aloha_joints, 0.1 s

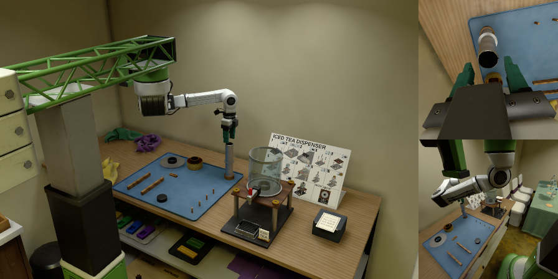R joints -37 69 85 87 -69 -94 42, 825 -85 249, 0 0 -100, -100 1 0, 58. Torso joints 615. Base. Camera -749 -924 1073, 77 47 -42, 52 -86 -2
[-0.650, 1.207, 1.487, 1.521, -1.207, -1.633, 0.733, 0.62, 0.615, 0.000, 0.000, 0.000]

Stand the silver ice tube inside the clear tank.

[-0.650, 1.197, 1.494, 1.513, -1.197, -1.623, 0.738, 0.62, 0.615, 0.000, 0.000, 0.000]
